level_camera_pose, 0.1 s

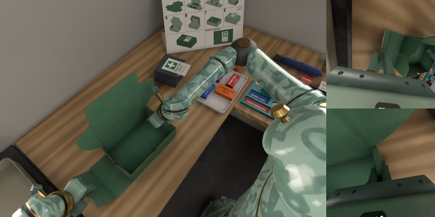R -54 693 434, -39 85 35, 66 0 75, 9. L -253 677 151, 17 88 45, 58 -46 67, 16. Base. Camera 724, -2 82 57, 100 2 0
R487673358461585535566500575009 L437669288517588545558454567016 B500500500

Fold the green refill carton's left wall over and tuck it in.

R486674359459584536566500575000 L438668290517588545558454567000
